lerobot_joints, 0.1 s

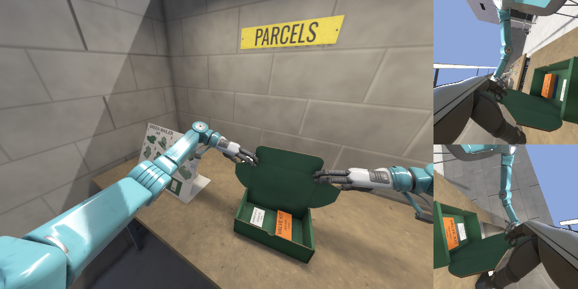R joints 76 19 -23 41 100 -90 -111, 653 -149 216, 39 57 -73, -39 81 43, 83, tips 15 -2 124, 21 96 126, 4 96 125. L joints 77 19 -28 40 104 -88 -111, 654 137 216, 38 -57 -73, 40 81 -43, 83, tips 15 3 125, 21 -95 125, 4 -95 125. Torso joints 258. Base. Head 25 28. Camera 171 38 560, 80 37 -48, 42 -91 0
{"right_j1.pos": 75.7, "right_j2.pos": 18.9, "right_j3.pos": -23.0, "right_j4.pos": 40.9, "right_j5.pos": 100.2, "right_j6.pos": -90.4, "right_j7.pos": -111.0, "right_grip.pos": 86, "right_thumb_x.pos": 14.7, "right_thumb_y.pos": -2.4, "right_thumb_z.pos": 124.5, "right_index_x.pos": 21.1, "right_index_y.pos": 95.5, "right_index_z.pos": 125.7, "right_middle_x.pos": 3.7, "right_middle_y.pos": 95.7, "right_middle_z.pos": 125.5, "left_j1.pos": 76.7, "left_j2.pos": 19.0, "left_j3.pos": -27.7, "left_j4.pos": 40.4, "left_j5.pos": 103.9, "left_j6.pos": -88.3, "left_j7.pos": -111.4, "left_grip.pos": 86, "left_thumb_x.pos": 15.1, "left_thumb_y.pos": 2.5, "left_thumb_z.pos": 124.6, "left_index_x.pos": 21.3, "left_index_y.pos": -95.1, "left_index_z.pos": 125.3, "left_middle_x.pos": 4.3, "left_middle_y.pos": -95.5, "left_middle_z.pos": 125.3, "t1.pos": 258.1, "forward.pos": 0.0, "left.pos": 0.0, "turn_left.pos": 0.0, "pan.pos": 24.8, "tilt.pos": 28.5}

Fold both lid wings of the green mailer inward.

{"right_j1.pos": 69.0, "right_j2.pos": 20.8, "right_j3.pos": -22.0, "right_j4.pos": 54.4, "right_j5.pos": 98.6, "right_j6.pos": -83.0, "right_j7.pos": -100.7, "right_grip.pos": 78, "right_thumb_x.pos": 15.6, "right_thumb_y.pos": 1.9, "right_thumb_z.pos": 124.4, "right_index_x.pos": 21.1, "right_index_y.pos": 92.0, "right_index_z.pos": 125.7, "right_middle_x.pos": 3.7, "right_middle_y.pos": 90.7, "right_middle_z.pos": 125.5, "left_j1.pos": 70.4, "left_j2.pos": 21.4, "left_j3.pos": -26.9, "left_j4.pos": 53.8, "left_j5.pos": 102.2, "left_j6.pos": -80.4, "left_j7.pos": -101.2, "left_grip.pos": 78, "left_thumb_x.pos": 15.0, "left_thumb_y.pos": -1.0, "left_thumb_z.pos": 124.6, "left_index_x.pos": 21.3, "left_index_y.pos": -90.1, "left_index_z.pos": 125.3, "left_middle_x.pos": 4.3, "left_middle_y.pos": -90.4, "left_middle_z.pos": 125.3, "t1.pos": 258.0, "forward.pos": 0.0, "left.pos": 0.1, "turn_left.pos": 0.0, "pan.pos": 24.7, "tilt.pos": 28.5}
